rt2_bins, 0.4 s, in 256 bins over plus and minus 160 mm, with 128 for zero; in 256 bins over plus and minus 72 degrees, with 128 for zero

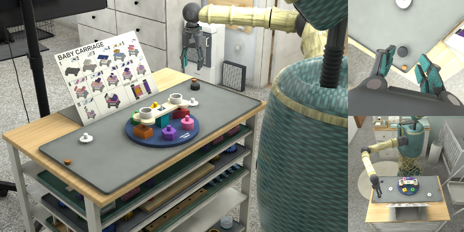R 682 -673 134, 0 1 -100, 100 6 0, 60. Base. Camera -17 1060 871, 37 -80 -47, -91 -41 -2

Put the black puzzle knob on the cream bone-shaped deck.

0 129 114 86 128 128 130 119 128 128 128
